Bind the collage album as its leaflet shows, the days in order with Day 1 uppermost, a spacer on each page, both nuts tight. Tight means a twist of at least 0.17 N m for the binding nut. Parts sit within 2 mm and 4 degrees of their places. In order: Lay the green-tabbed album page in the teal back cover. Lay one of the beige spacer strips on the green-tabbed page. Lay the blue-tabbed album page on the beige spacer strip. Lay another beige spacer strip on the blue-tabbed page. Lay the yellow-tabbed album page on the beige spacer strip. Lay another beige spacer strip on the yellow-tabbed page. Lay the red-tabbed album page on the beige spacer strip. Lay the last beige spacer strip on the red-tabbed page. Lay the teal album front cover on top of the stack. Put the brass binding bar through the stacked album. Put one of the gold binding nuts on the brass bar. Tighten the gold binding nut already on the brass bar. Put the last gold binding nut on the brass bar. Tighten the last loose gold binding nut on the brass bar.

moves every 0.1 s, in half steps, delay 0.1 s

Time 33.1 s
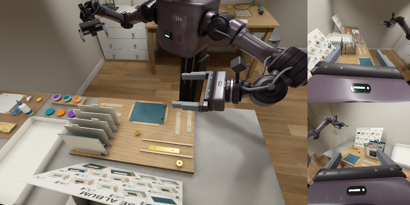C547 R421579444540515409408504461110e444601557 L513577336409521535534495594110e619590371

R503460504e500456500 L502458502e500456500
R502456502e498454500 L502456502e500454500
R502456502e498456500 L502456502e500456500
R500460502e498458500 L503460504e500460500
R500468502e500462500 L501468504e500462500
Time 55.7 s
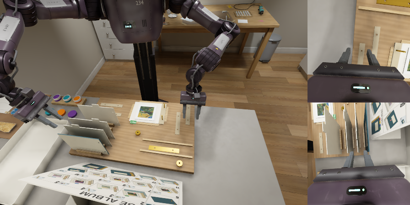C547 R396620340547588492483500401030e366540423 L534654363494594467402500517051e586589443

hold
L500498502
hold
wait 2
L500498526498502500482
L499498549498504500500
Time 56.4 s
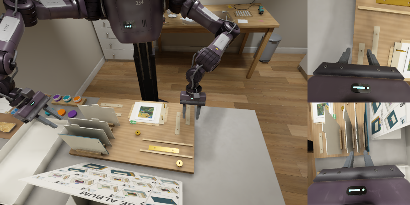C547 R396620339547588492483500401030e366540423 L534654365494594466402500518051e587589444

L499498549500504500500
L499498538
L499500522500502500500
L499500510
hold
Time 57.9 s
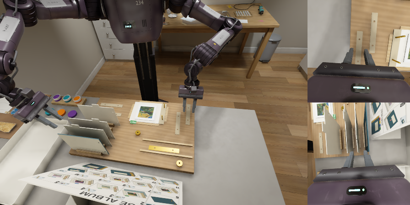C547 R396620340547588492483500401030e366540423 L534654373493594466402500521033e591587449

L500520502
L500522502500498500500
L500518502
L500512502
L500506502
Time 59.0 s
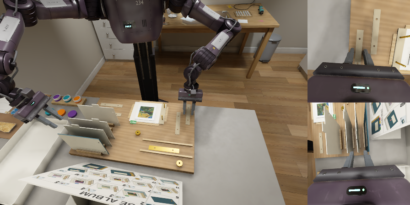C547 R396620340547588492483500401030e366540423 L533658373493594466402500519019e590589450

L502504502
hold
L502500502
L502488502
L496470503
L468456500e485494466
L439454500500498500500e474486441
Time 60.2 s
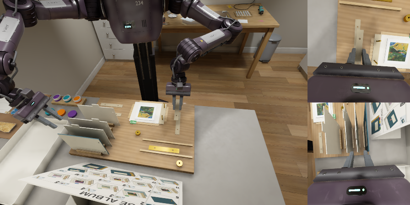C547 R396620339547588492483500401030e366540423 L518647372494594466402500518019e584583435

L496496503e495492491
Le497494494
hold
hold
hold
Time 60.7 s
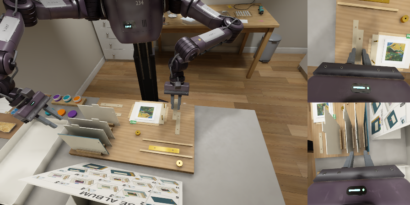C547 R396620340547588492483500401030e366540423 L517646372494594466402500518019e584581434

hold
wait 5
R503500504 L492498503
R505504503 L481500507e485494482
R508510501 L465500509e480488470
R510516501 L453500511e471488464
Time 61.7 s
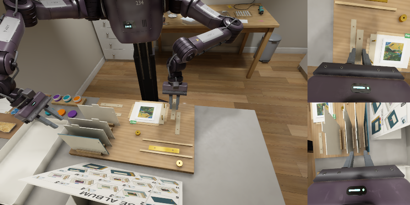C547 R397621340547588492483500401030e366540422 L513646373494594466402500518019e582580431

R514522500 L449502513e467490462
R516528500 L453502513e467486464
R516526502 L469500508e476484473
R514522502 L483498506e483488482
R512514502 L493500505e490490489
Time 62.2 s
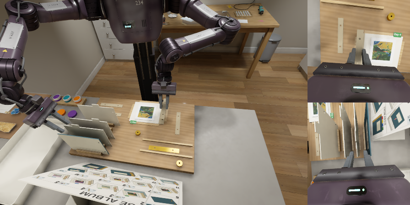C547 R400628339547588492483500401030e367544421 L502647375494594466402500517019e576576423

R510508503 L496500503500502500500e493488491
R506504501 L500502502e497488494
L502504502e497490496
L503508504e497492496
L502508502e497492496
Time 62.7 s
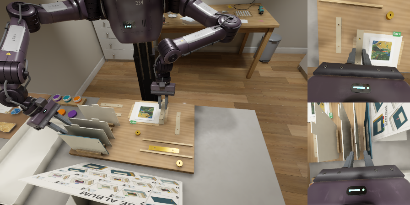C547 R401630339547588492483500401030e367545420 L502648375494594466402500518019e575573422

L502508502e497492496
L502510502e497492496
L500512502
L500510502
R501498504 L503508504
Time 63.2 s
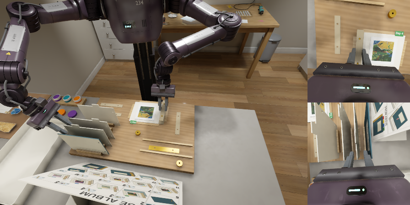C547 R401630339547588492483500401030e367545420 L501651375494594466402500518019e575572422

L503508504
L502514502
L500518502
L501518504
L503514504
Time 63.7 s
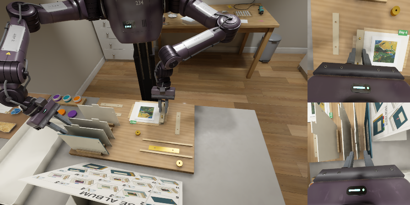C547 R401630339547588492483500401030e367545420 L502656375494594466402500518019e575574422

L502506502
hold
hold
R503498504500500502470 L500500502500500500511
hold
hold
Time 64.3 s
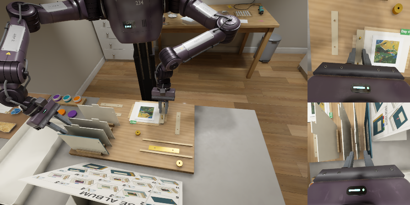C547 R401630339546588492483500401030e367544420 L502657375494594466402500518019e575575422

L502498502
hold
hold
R502496502 L500496502
R502488502 L500484502
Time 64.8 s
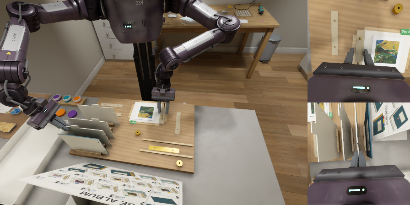C547 R401630339546588492483500402002e367544420 L502657375494594466402500518030e575575422

R500476502 L501468504500500502500
R501456504 L499448508501500508500
R505436503498500498500 L496436517504500518500
R510416503497500490500 L492440531507498537500
R518406501498500482500 L488448546510500555500
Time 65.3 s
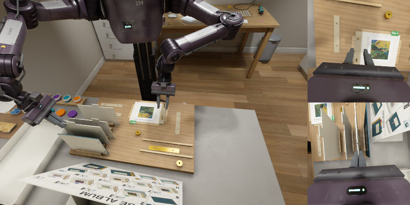C547 R402619339547588492483500401002e366539423 L500645377484593468402490518030e583571428

R536396497495500466500 L487452552511500563500
R550392497493500450500 L487450550513500565500
R555404504496502444500 L485448549513500565500
R557420518507504447500 L483446549511500567500
R562444542522508457500 L485444551511500567500
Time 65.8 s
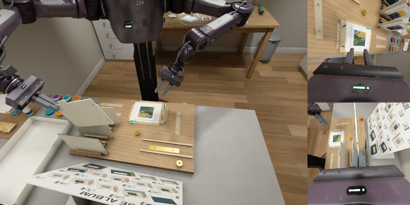C547 R413592339577563488482504402002e360542428 L497631391435572477424436513030e600568457

R571468563537510465500 L491444550511500565500
R576490580551510473500 L494446547511500563500
R577506590559508478500 L496448543510500559500
R577520592564508479500 L495454539507500553500
R573528589566508479500 L496462533506500546500
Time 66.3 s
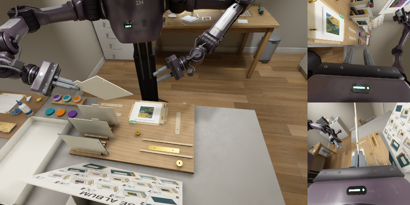C547 R433587358591541503480550416002e352556437 L494616403405527482472404505030e603563472

R571536587566508479500 L498470527507500537500
R570544585564508479500 L499476520506500527500
R566550580562508479500 L500484516502500518500
R561552574560508480500 L499490510502500512500
R553546563552508483500
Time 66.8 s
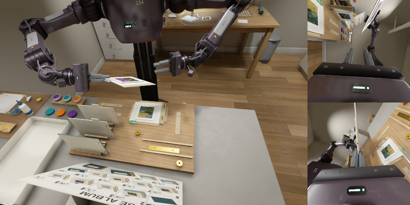C547 R452599380597518513488592461001e349571445 L494609409402502483498400501030e603563474

R546540554544506486500
R536532543537504487500 L500500502
R529526534527504490500
R519516524517504494500 L494500503
R510508515512502496500 L486498500
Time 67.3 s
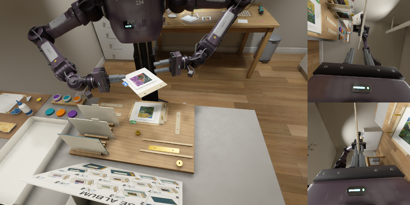C547 R462608392599502512498600496001e350579449 L494609409402501483499400500030e603564473

R503502508 L473498498
R501500504 L463500495
L457500496
L459498496
L469498498e494514475
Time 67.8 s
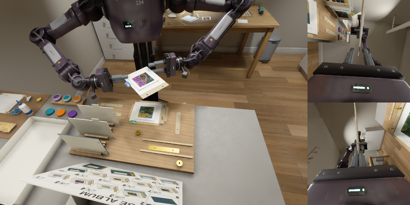C547 R463609393599501511499600500001e350579449 L485609407401500483500400500030e602570467

R500498502 L482498499
hold
hold
hold
hold
hold
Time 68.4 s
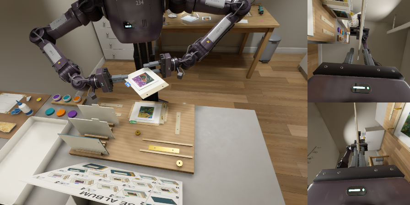C547 R463609393599501511499600500001e350579449 L481609406402501483499400500030e601571465

R498500502
hold
R498500502
hold
hold
L500498502500500500470
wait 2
L499500504
hold
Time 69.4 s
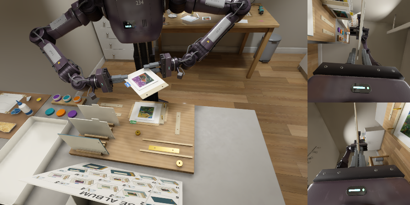C547 R463609393599501511499600500001e350579449 L481609406402501483499400500005e601571465

hold
L500498502500500500500
hold
hold
R500498502500500500529
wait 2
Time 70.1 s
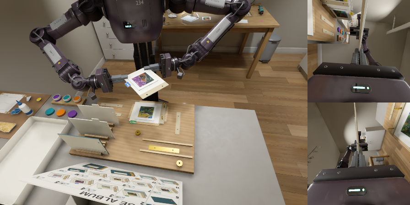C547 R463609393599500511500600500007e350579449 L481609407402500482500400500002e601571465

hold
hold
hold
R492500501
R482500500
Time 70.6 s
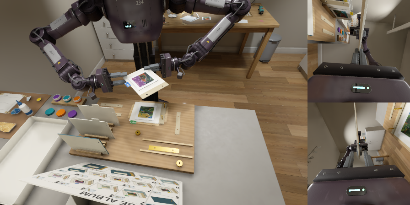C547 R462609393599500511500600500030e350579449 L481609407402500482500400500002e601571465

R464498499498500500500 L496502501500496500500
R445496496496498503500 L492508497500492502500
R434492489484492512500 L481520493501482504500
R431484483465482525500 L470536484503470506500
R432484477452474535500 L458548475503458508500
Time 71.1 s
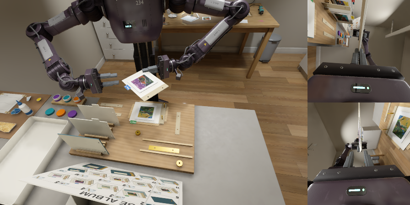C547 R448608390598512517491599486030e347572450 L477614404405498469502400499002e600576463

R434490473447470540500 L451560470503446508500
R431500471443468542500 L447566469505440509500
R427512472443466542500 L448568471507440509500
R425522470443466542500 L454568476507446507500
R425528466443468542500e516442468 L463566483505456505500
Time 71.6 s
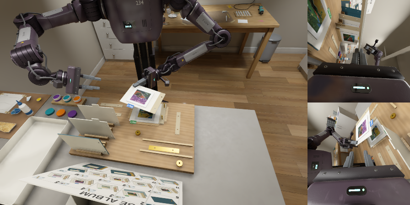C547 R428610381579557524470570435030e351557438 L464632395432494427512401497002e579609460

R425530466444468544500e510440484 L479556491503470504500
R426530464445470542500e509448495 L492540497500486502500
R435526467451472537500 L500524500
R445520469456476534500 L502510502
R454516474464482529500 L504504501
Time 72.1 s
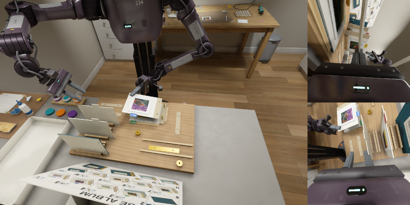C547 R409617371549587505475520405030e352547439 L460642394443494418514401498002e568619462

R463512481473486522500 L502500502
R474508487480488515500
R485504492487492510500
R494502497493498505500
hold
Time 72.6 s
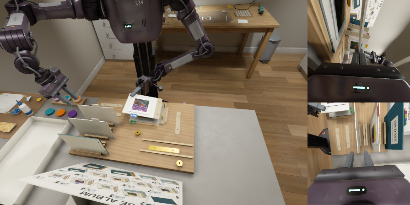C547 R402620367537593494483500402030e350546441 L460642394443494418514401498002e568618462

R500498502
hold
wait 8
R505498503
hold
hold
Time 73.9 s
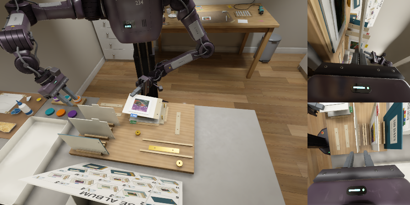C547 R402620367537593493482500402030e350546442 L460642394443494418514401498002e568618462

R502498502
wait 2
L506498501
L512498502
L520500501
L524500501
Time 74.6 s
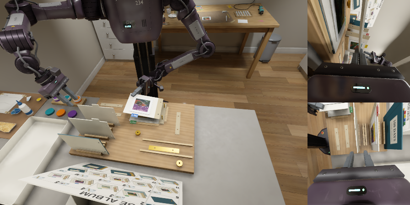C547 R402620367537593493482500402030e350546441 L463642394443494418514401498002e570617463

L522500501
L514500502
L506502501
L504504501
L502506502
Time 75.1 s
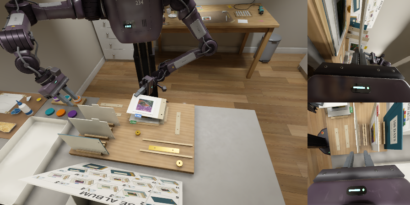C547 R402620367537593493482500402030e350546441 L466643394443494418514401498002e572616463

L502508502
L502510502e495502493
L503510504
L500510502
L500510502
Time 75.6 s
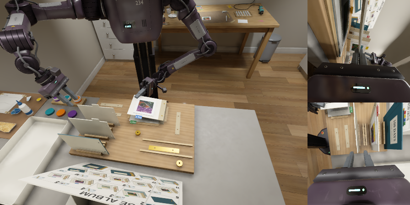C547 R402620367537593493482500402030e350547441 L466646394443494418514401498002e571617463

L500508502
L503508504
L503508504
L502510502
hold
